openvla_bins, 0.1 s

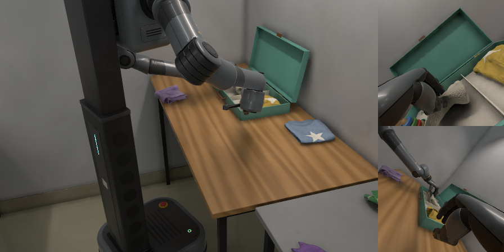R 225 -72 1379, 12 51 85, 9 -86 51, 21, tips 17 28 123, 25 66 124, 6 65 125, -14 68 121. L 237 -220 1736, 53 68 51, -81 58 8, 4, tips 16 -36 124, 24 -56 125, 6 -57 126, -12 -45 119. Base. Camera 725, -5 -87 -48

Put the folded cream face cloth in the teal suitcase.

128 128 128 128 128 128 57 128 128 128 128 128 128 128 128 128 128 128 128 124 132 129 128 128 128 0 128 128 128 128 128 128 128 128 128 128 128 128 128 128 128
